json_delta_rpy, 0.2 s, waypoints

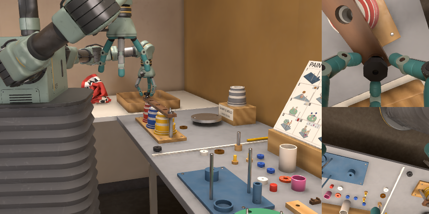R 342 -170 370, 0 0 -100, 0 100 0, 142, tips 0 -82 147, 71 41 147, -71 41 147. L 408 654 153, 0 0 -100, -97 -26 0, 45, tips 0 30 146, 27 -15 147, -27 -15 146. Base. Camera 414 -1198 473, 4 98 -21, 100 -4 -2

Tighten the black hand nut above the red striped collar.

{"right": {"position": {"x": -0.4, "y": 0.2, "z": 0.2}, "rotation": {"roll": 0.1, "pitch": -0.1, "yaw": 0.0}, "index": {"index_x": -0.1, "index_y": 0.0, "index_z": 0.0}}, "left": {"position": {"x": -0.9, "y": 0.2, "z": -0.3}, "rotation": {"roll": 0.0, "pitch": 0.1, "yaw": 17.5}, "thumb": {"thumb_x": 0.0, "thumb_y": -0.9, "thumb_z": -0.1}, "index": {"index_x": 0.6, "index_y": 0.3, "index_z": 0.0}, "middle": {"middle_x": 0.7, "middle_y": 0.8, "middle_z": -0.1}}, "base": {"forward": 0.3, "left": -0.1, "turn_left": 0.0}}
